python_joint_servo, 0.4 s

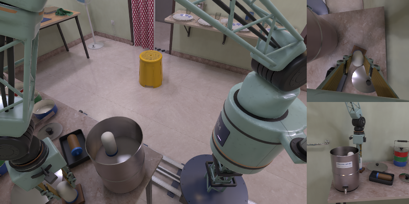R joints -17 54 99 1 27 62, 797 241 121, 0 1 -100, 71 70 0, 46. Torso joints 267. Camera 457 473 799, -1 -72 -69, -100 1 0
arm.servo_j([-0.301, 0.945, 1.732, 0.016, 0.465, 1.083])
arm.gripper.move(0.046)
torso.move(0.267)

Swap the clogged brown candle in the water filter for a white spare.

arm.servo_j([-0.301, 0.879, 1.746, 0.014, 0.515, 0.991])
arm.gripper.move(0.037)
